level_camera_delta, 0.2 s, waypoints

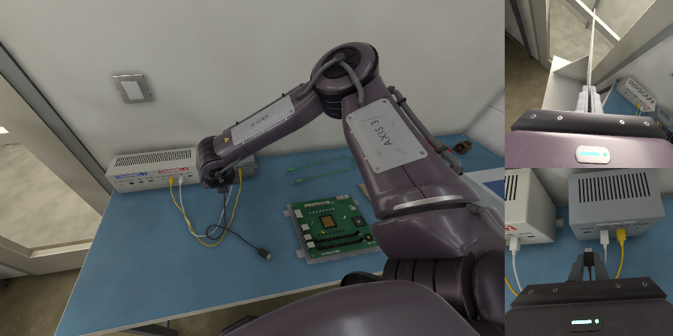R -106 536 446, -11 82 56, 98 0 19, 19. L -676 220 27, -30 63 71, 72 -34 61, 3. Base. Head -25 46. Camera 598, 0 72 69, 100 0 0

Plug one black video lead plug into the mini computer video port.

R499501504500500500481 L500499500500500500497 B500500500
